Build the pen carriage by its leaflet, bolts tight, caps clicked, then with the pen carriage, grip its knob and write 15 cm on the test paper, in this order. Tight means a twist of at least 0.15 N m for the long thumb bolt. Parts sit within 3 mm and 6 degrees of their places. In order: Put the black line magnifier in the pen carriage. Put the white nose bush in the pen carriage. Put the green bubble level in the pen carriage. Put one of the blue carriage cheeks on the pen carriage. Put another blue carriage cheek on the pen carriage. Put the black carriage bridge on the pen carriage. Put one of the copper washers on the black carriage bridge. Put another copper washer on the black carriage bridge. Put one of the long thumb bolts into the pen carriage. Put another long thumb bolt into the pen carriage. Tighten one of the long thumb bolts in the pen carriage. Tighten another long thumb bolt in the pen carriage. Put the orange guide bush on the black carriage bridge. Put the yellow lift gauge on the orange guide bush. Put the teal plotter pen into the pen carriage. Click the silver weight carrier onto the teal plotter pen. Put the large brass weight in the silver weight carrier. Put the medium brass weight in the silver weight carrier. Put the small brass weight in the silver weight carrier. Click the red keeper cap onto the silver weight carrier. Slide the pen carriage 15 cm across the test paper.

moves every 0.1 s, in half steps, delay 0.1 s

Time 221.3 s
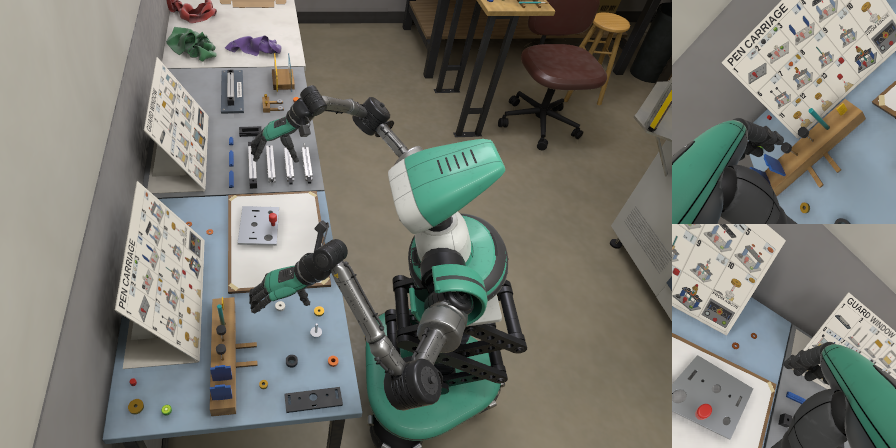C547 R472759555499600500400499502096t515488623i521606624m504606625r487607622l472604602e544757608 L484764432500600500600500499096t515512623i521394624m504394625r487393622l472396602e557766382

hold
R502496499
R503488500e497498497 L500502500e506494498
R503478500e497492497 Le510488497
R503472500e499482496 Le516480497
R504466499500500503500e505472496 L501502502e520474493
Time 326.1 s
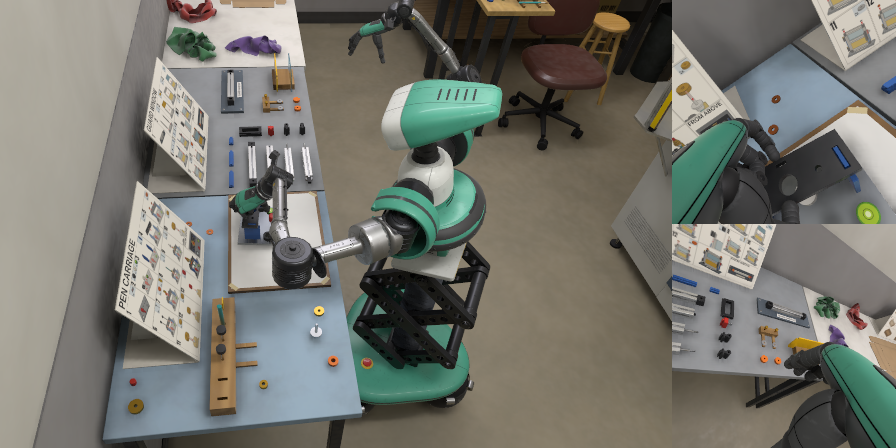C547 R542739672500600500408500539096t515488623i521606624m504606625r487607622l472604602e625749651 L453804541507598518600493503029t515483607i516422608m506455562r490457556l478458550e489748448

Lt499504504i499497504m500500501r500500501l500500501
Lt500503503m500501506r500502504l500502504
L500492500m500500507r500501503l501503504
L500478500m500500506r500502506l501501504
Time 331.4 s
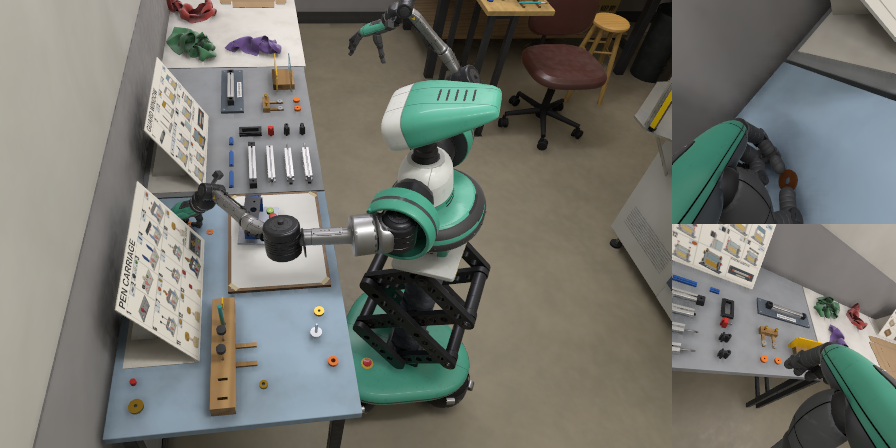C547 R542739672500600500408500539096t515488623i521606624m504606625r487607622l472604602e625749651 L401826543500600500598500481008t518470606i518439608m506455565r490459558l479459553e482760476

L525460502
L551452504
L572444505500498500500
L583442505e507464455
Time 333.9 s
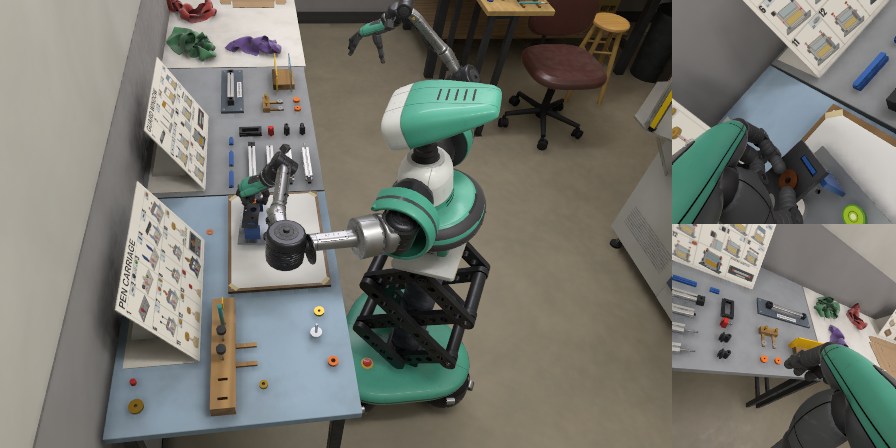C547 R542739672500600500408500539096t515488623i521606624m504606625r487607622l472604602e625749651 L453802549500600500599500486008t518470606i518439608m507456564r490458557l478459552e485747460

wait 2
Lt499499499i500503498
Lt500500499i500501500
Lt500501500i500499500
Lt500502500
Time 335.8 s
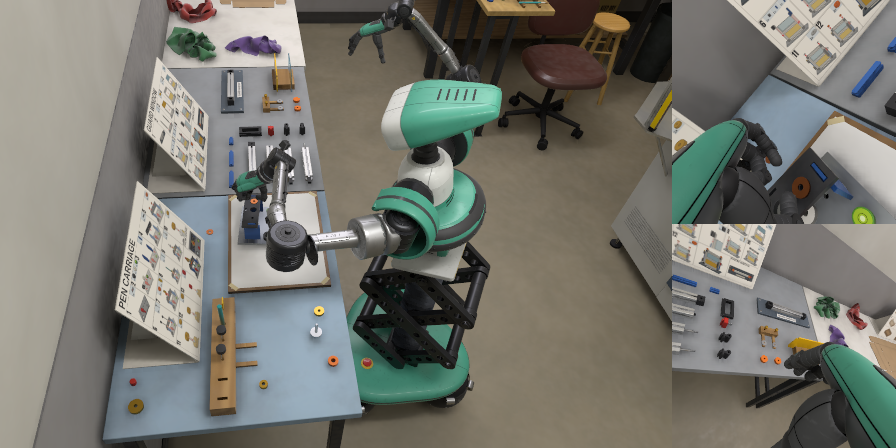C547 R542739672500600500408500539096t515488623i521606624m504606625r487607622l472604602e625749651 L451796548500600500597500475017t517475606i517430608m507456574r490460566l479461559e486745455

L441520477500538500500
L434526475501538502500t500502500i500499500r500500501l500500501
L433534473503538500500
L436536473501538502500t500501500
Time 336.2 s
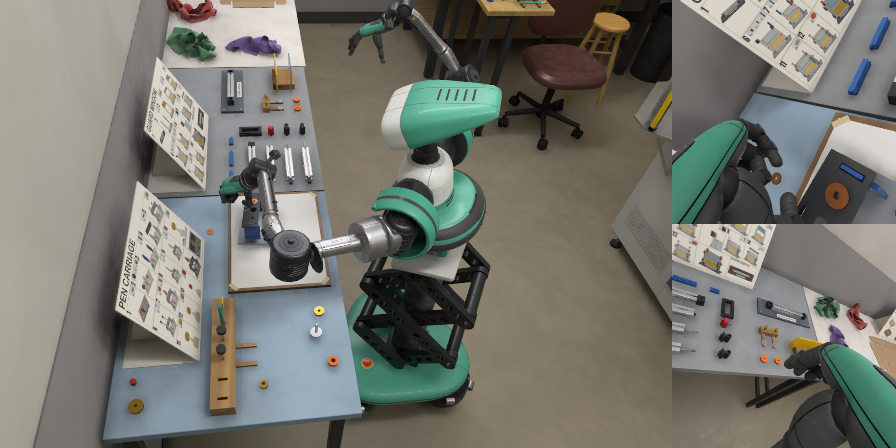C547 R542739672500600500408500539096t515488623i521606624m504606625r487607622l472604602e625749651 L439800543500600500587500450017t517476606i517431608m506456574r490460566l479461560e488748450

L436538473500538500500
L437538475500538500500
L443540480500538500500
L453540482501538502500
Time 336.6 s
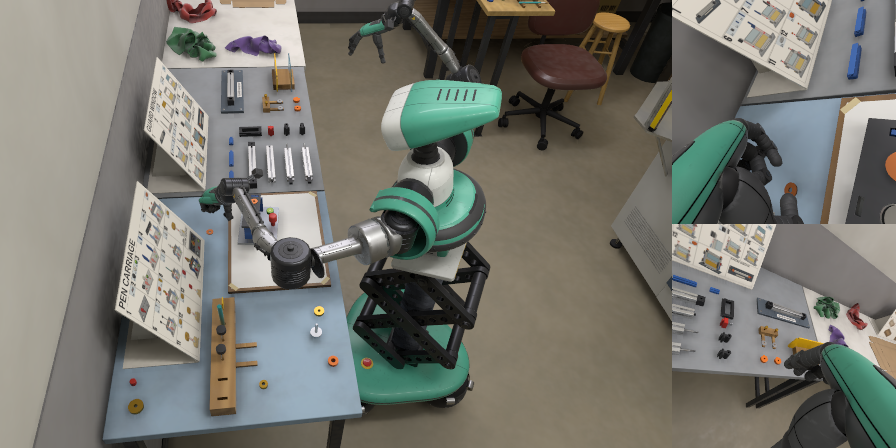C547 R542739672500600500408500539096t515488623i521606624m504606625r487607622l472604602e625749651 L426808538501600500570499429018t517476606i517430607m506456575r490460566l478461560e488752450

L460542484501534502500
L467546486501528502500
L479542491500520503500
L492530496500514503500
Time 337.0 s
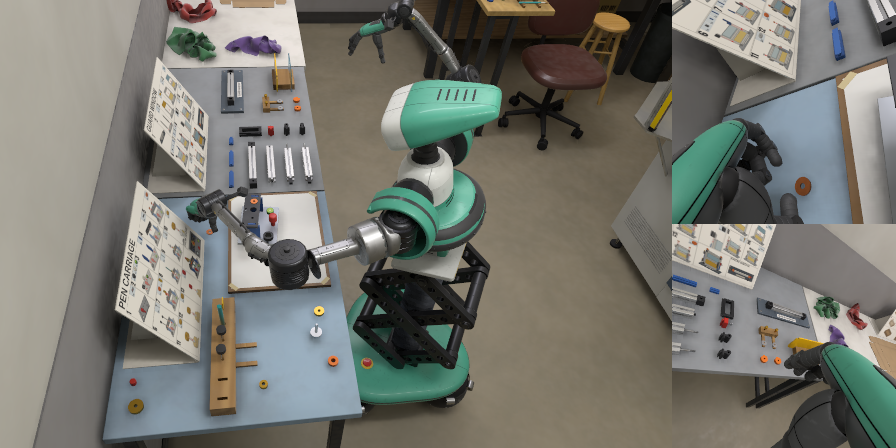C547 R542739672500600500408500539096t515488623i521606624m504606625r487607622l472604602e625749651 L419817535501600500553500415018t517476606i517430607m506456575r490460566l478461560e487758454

L500514500
L500504500500504500500e500496503
hold
L500498500
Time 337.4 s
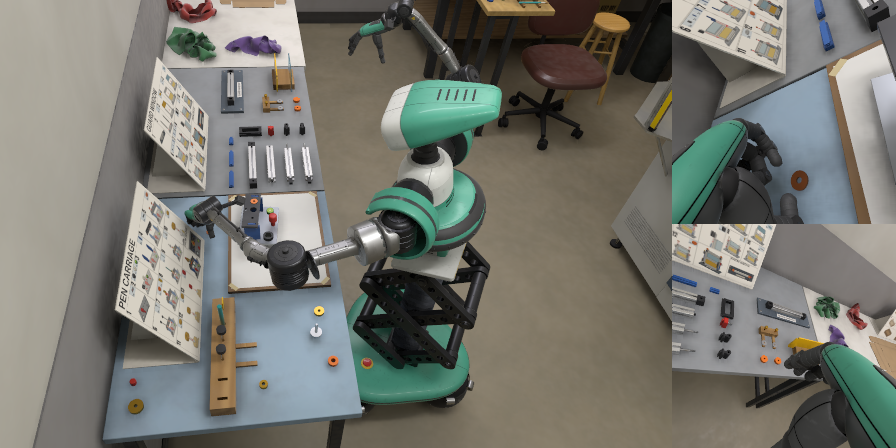C547 R542739672500600500408500539096t515488623i521606624m504606625r487607622l472604602e625749651 L418820535500600500549500413018t517476606i517430607m506456575r490460566l478461560e487759454

hold
hold
L501512502
L504524505
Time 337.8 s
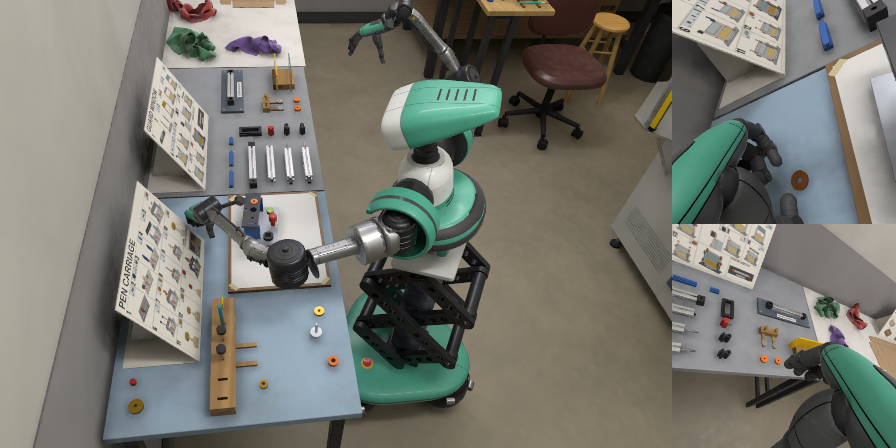C547 R542739672500600500408500539096t515488623i521606624m504606625r487607622l472604602e625749651 L418820535500600500548500412018t517476606i517430607m506456575r490460566l478461560e486758455

L505532506
L504526505
L501516502
hold
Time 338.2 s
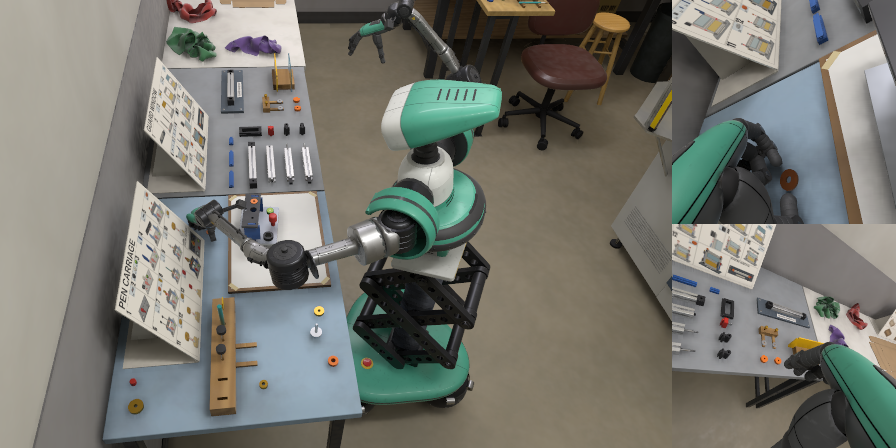C547 R542739672500600500408500539096t515488623i521606624m504606625r487607622l472604602e625749651 L419825536500600500548500412018t517476606i517430607m506456575r490460566l478461560e486760456

hold
Li500499500
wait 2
L500500500
L500502500
L500504500
hold
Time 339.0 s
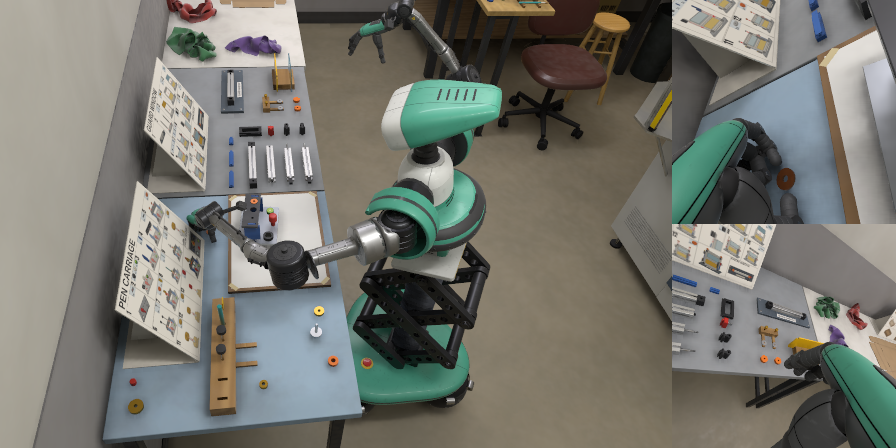C547 R542739672500600500408500539096t515488623i521606624m504606625r487607622l472604602e625749651 L419826536500600500548500413018t517476606i517430607m506456575r490460566l478461560e486761456

L502504499
Li500500501
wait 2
Li499500501
hold
Lt501495500i501505501
Lt501489500i501510501
Lt500489500i501512500
Lt500492500i500505500
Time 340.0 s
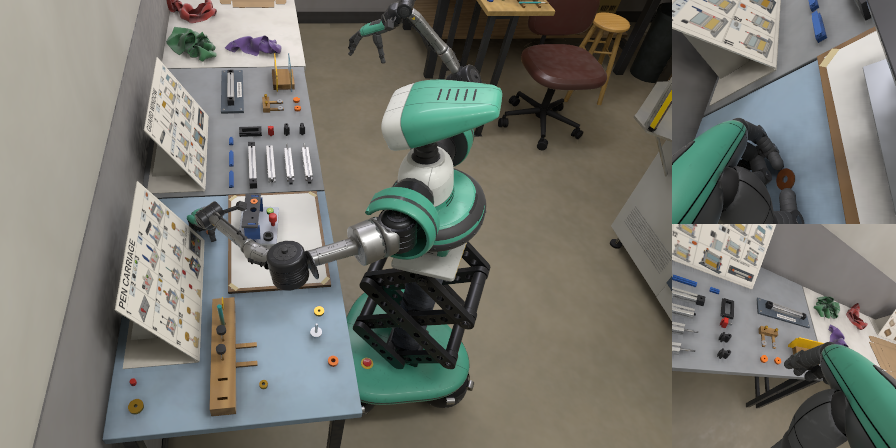C547 R542739672500600500408500539096t515488623i521606624m504606625r487607622l472604602e625749651 L419826536500600500548500413007t517469607i518437608m507456575r490460566l478461560e486761456

Lt500502500i500500499
Lt500503498i500503498m500500498r500500498l501500498
L500504500i501504498m500500497r500500497
Lt501500499i501505499m500500497r500500497l501500497
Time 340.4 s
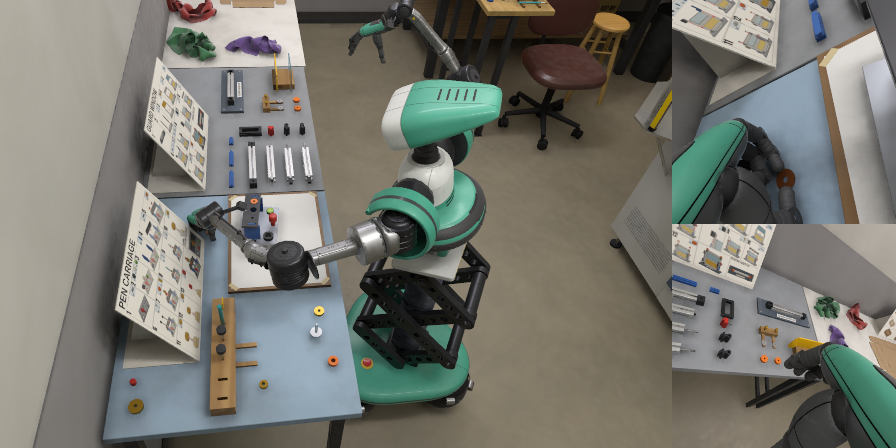C547 R542739672500600500408500539096t515488623i521606624m504606625r487607622l472604602e625749651 L419826536500600500548500413008t517470606i518438607m507456573r490460565l479461559e486761456

Lt501497499i500503500m500500497r500500497
Lm500500497r500500497l500500497
Lt500498499m500500497r500500497
L500502500m500500497r500500497l500499498
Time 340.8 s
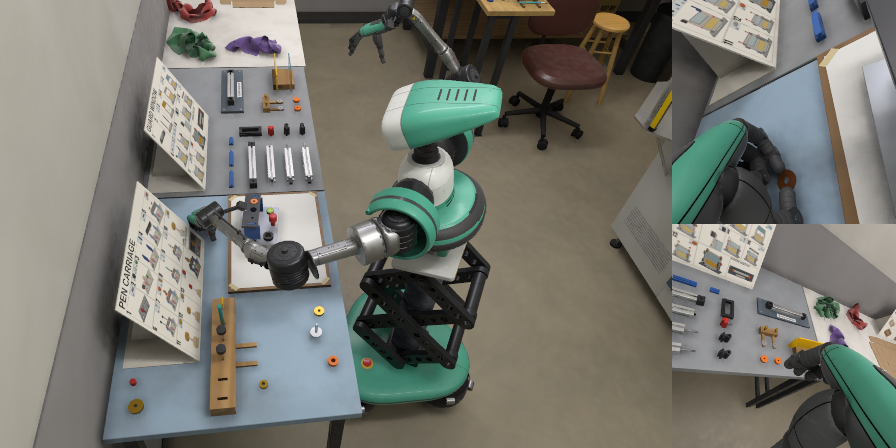C547 R542739672500600500408500539096t515488623i521606624m504606625r487607622l472604602e625749651 L419826536500600500548500413008t518470606i518439607m507456569r490460561l479461555e486761456

L500490500500498500500m500500497l500499498
L500474500
L500448500500496500500t500497499i501505499m500499498r500499499l500499498
L502428499500494500500
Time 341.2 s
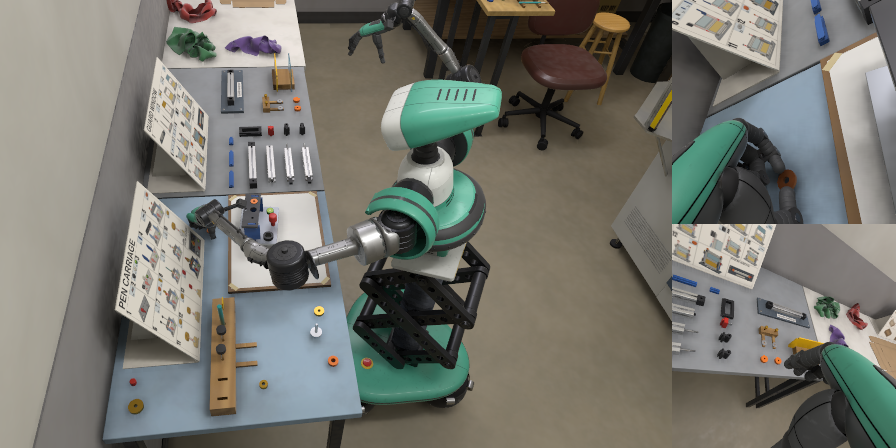C547 R542739672500600500408500539096t515488623i521606624m504606625r487607622l472604602e625749651 L419823536500600500549500413008t518470606i518439608m507456566r490460559l479460553e486760455

L512412498500490500500
L527408495500488500500t500497498m500500499r500499499
L555422490500486500500e519462455
L581444487500486500500e527468445
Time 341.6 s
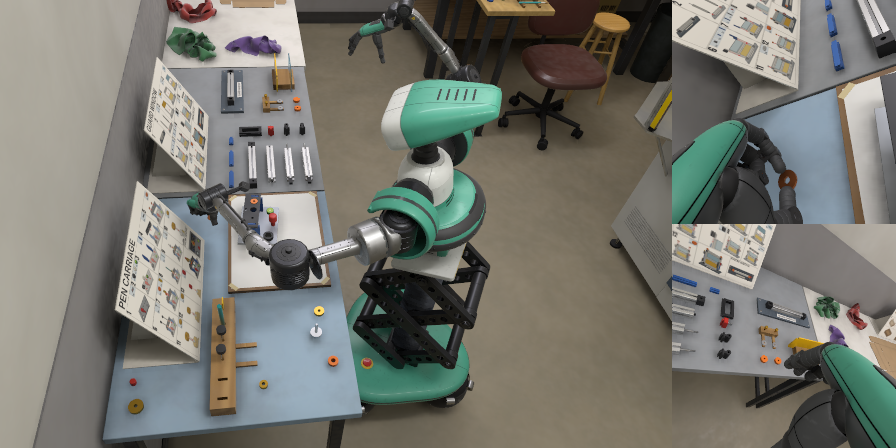C547 R542739672500600500408500539096t515488623i521606624m504606625r487607622l472604602e625749651 L422806536499600500555500417007t518469607i518439609m507455565r490459558l478459552e488754451

L598466485499488498500e533480440
L599478484500490497500e534490445
L592490485500490497500e532496452
L579496488500490497500
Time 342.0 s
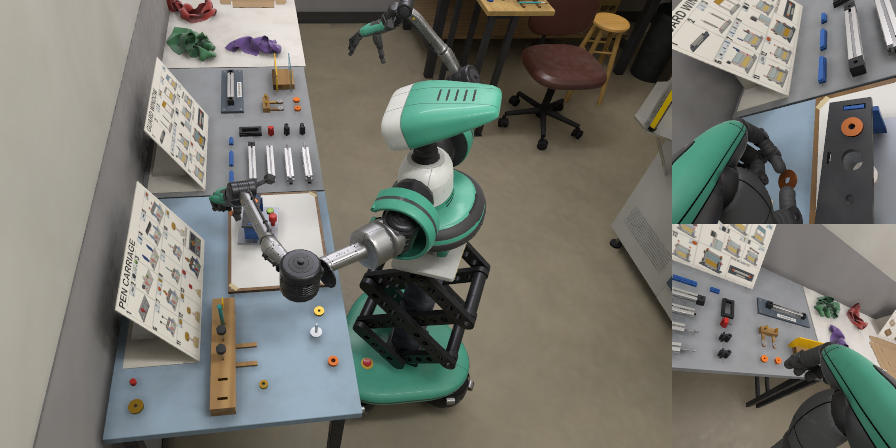C547 R542739672500600500408500539096t515488623i521606624m504606625r487607622l472604602e625749651 L443799532499600500563501423007t518469607i518439609m507455564r490459558l478459552e496749437

L558504491499494498500
L537508495
hold
L506502500
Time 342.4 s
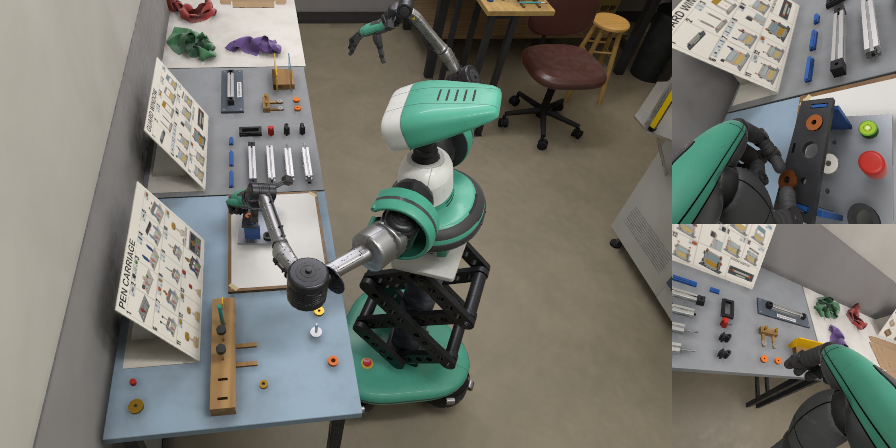C547 R542739672500600500408500539096t515488623i521606624m504606625r487607622l472604602e625749651 L451800531499600500566500424007t518469607i518439609m507455564r490458558l478459552e499750434

L500500500
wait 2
L504506502
L510512505
L510512505
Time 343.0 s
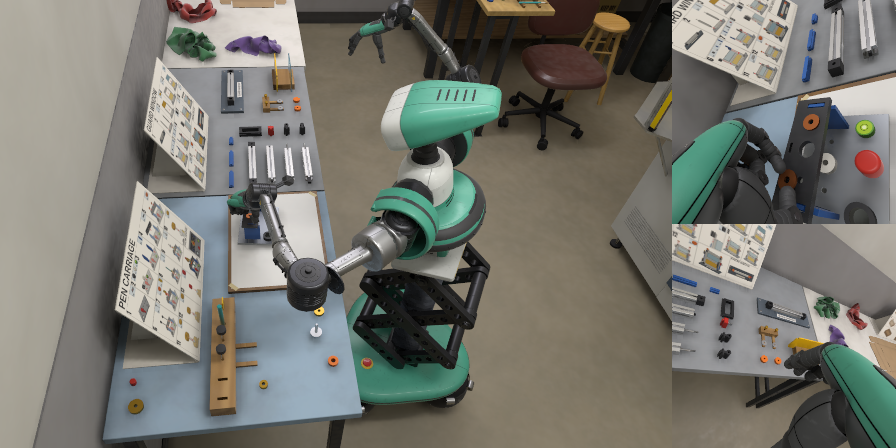C547 R542739672500600500408500539096t515488623i521606624m504606625r487607622l472604602e625749651 L452801531500600500565500424007t518469607i518439609m507455564r490458558l478459552e499750434

L505508503
L503508503
L501508502
L502506499500498500500
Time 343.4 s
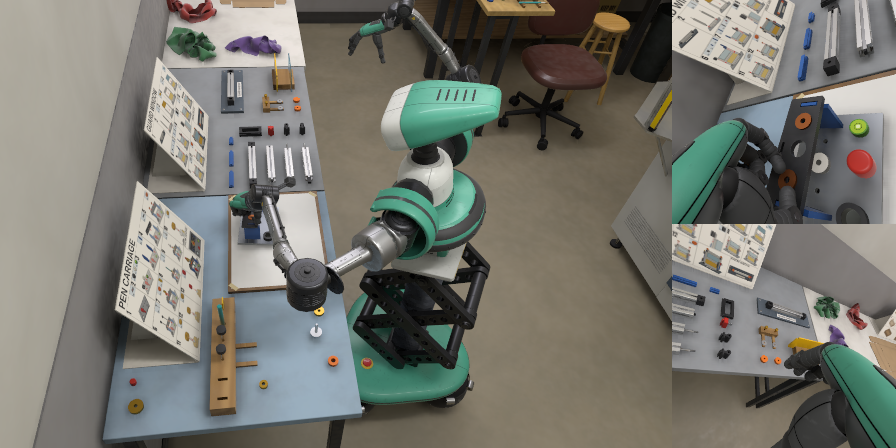C547 R542739672500600500408500539096t515488623i521606624m504606625r487607622l472604602e625749651 L453802532500600500565500424007t518469607i518439609m507455564r490459558l478459552e498751434

hold
hold
hold
L500500500500500500500
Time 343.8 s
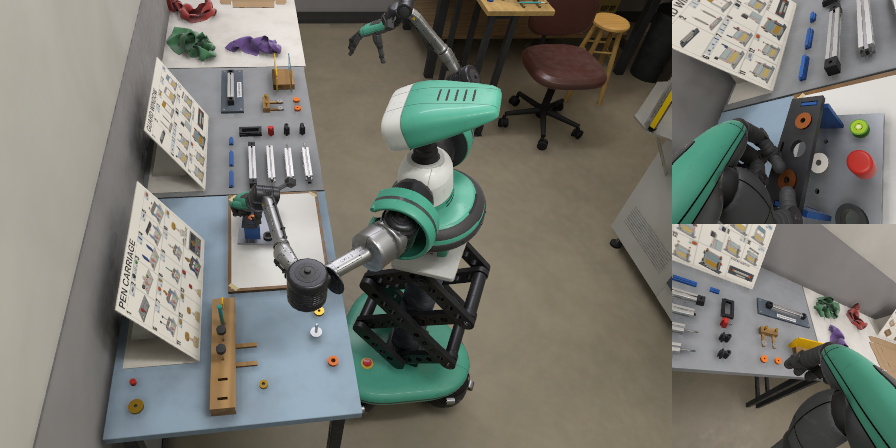C547 R542739672500600500408500539096t515488623i521606624m504606625r487607622l472604602e625749651 L453803532499600500566500425007t518469607i518439608m507455564r490458558l478459552e498751434

hold
hold
hold
Lt500499499i500503498
Lt500499500i500501500
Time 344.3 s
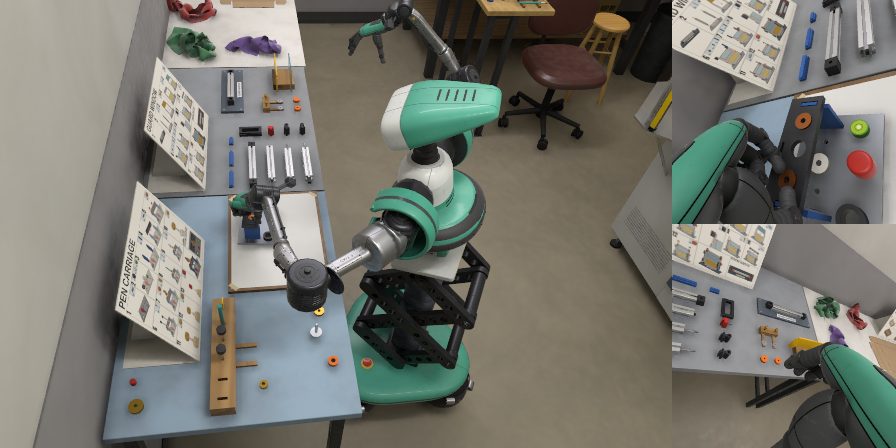C547 R542739672500600500408500539096t515488623i521606624m504606625r487607622l472604602e625749651 L453802532499600500566501425007t518469607i518439608m507455564r490459558l478459552e498751434

Lt500501500i500499500
Lt500502500i500498500
Lt500503500i500497500
Lt500505500i500494500m500500502r500500502l500500501
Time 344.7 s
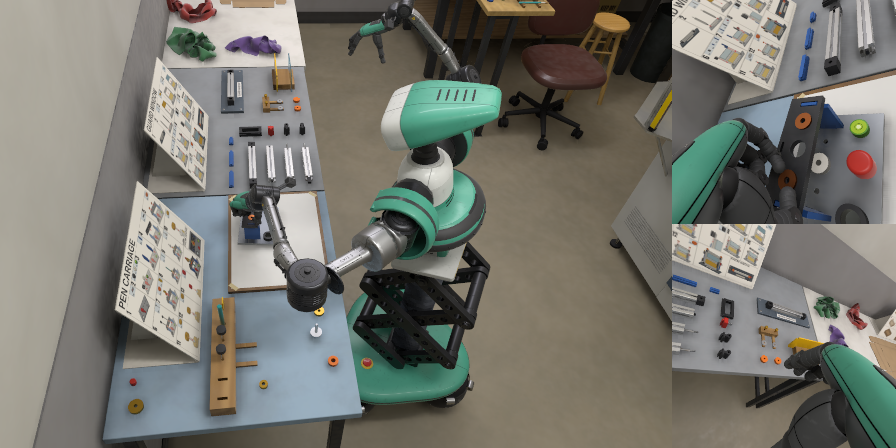C547 R542739672500600500408500539096t515488623i521606624m504606625r487607622l472604602e625749651 L453803532499600500566500425009t518470607i518438608m507455564r490458558l478459552e498751434

Li499494500m500501505r500501504l500501504
Lt499502499m500501507l500501503
Lm500500506r500500504l501502503
Lm500500504r500499503l501501503
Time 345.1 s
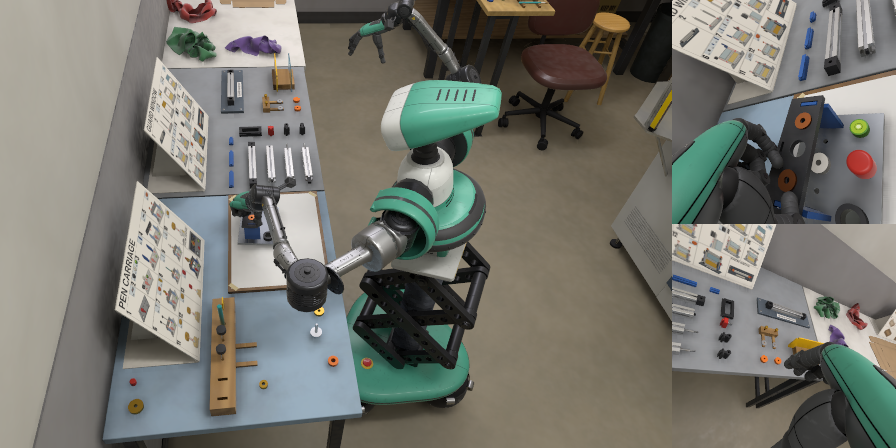C547 R542739672500600500408500539096t515488623i521606624m504606625r487607622l472604602e625749651 L453803532499600500566500425016t518475607i517432608m507456569r490459561l478460555e498751434

L500494500m500500503r500500502l501501503
L500480500r500500502
L501468502l500500502
L501462502r500500502
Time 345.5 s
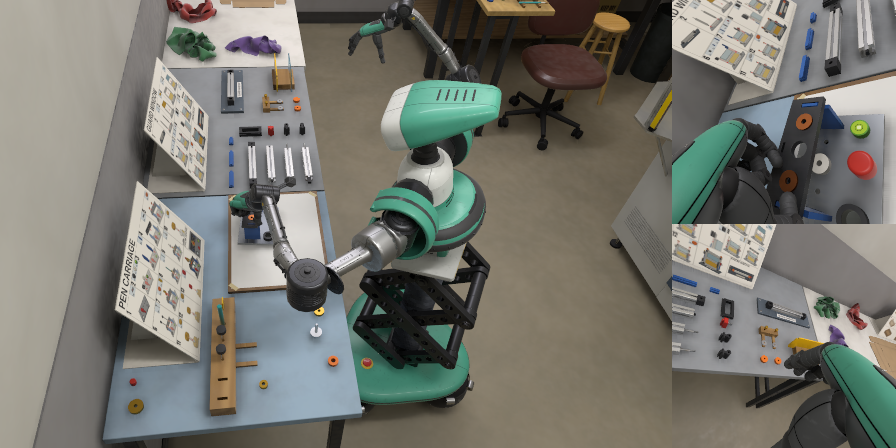C547 R542739672500600500408500539096t515488623i521606624m504606625r487607622l472604602e625749651 L453801532499600500566500425016t517475606i517431608m507456574r490459564l479461558e498750434

L500468500r500501501
L500480500
hold
hold
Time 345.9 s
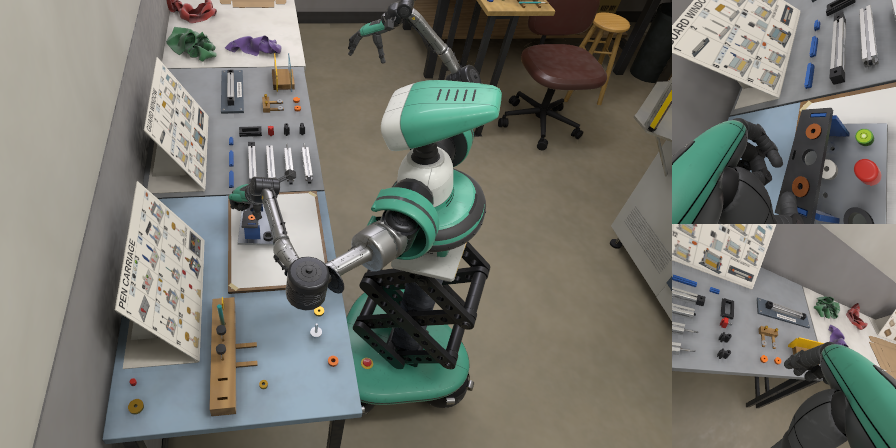C547 R542739672500600500408500539096t515488623i521606624m504606625r487607622l472604602e625749651 L453795532499600500566501425016t517475606i517431608m507456574r490460566l479461560e498749434

hold
Lt500500501i500500501
Lt501504507i500494508m499500508
Lt502516516i501481516m498493528
Lt500528516i504470514m498467545
Lt500531509i506474507m500443540
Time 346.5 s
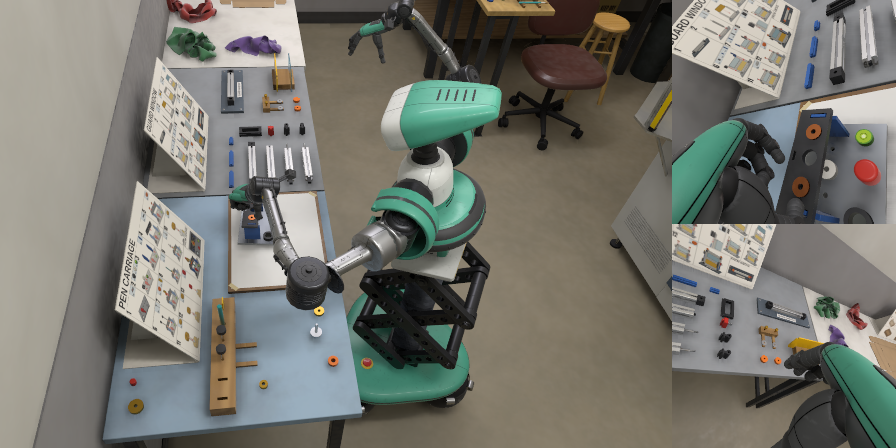C547 R542739672500600500408500539096t515488623i521606624m504606625r487607622l472604602e625749651 L453795532499600500566500425046t518491622i518411624m505448604r490460566l479461560e498749434

Lt498520502i506486501m501452521
Lt498509499i503494499m502468504
Lt498503499m501487500
hold
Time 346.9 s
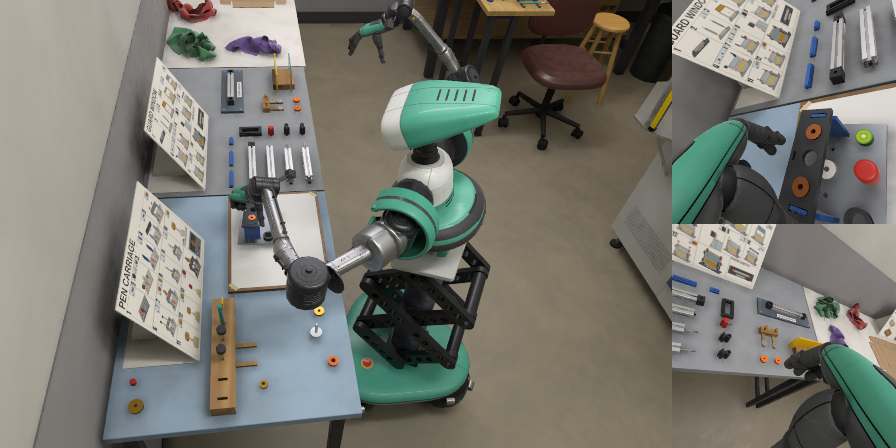C547 R542739672500600500408500539096t515488623i521606624m504606625r487607622l472604602e625749651 L453795532499600500566500425096t516511624i523395625m506396625r490460566l479461560e498749434

hold
hold
L500492487t500497501i500503501m500503500
L499486474500496500500t500491502m500502500r500500499l500500499
L497484463500488500500t499495501r499500500l500499500
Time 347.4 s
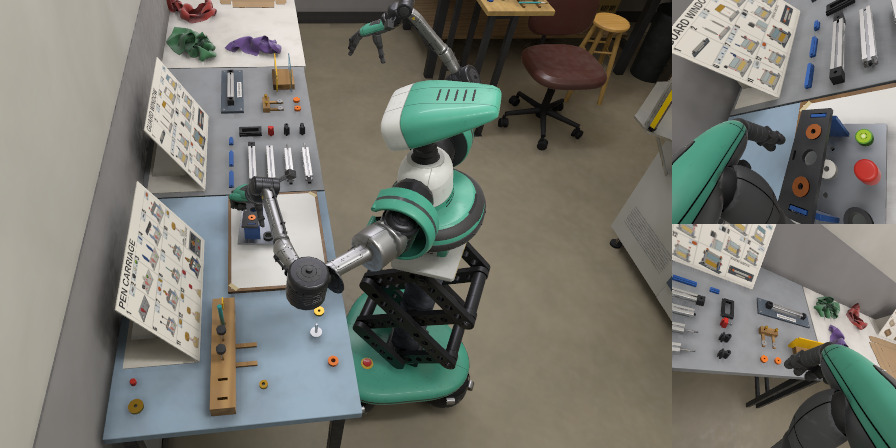C547 R542739672500600500408500539096t515488623i521606624m504606625r487607622l472604602e625749651 L453795532499600500566500425096t516511623i523396625m506395626r490460566l479461560e499749433

L497486456500480500500t499495500i500503500m500504500l500499500
L497488444500472500500t500497500r500500501l500500501
L497486434499464498500t500496500i501504500m500506500
L495484420499462498500t500496500i501505499m500505500
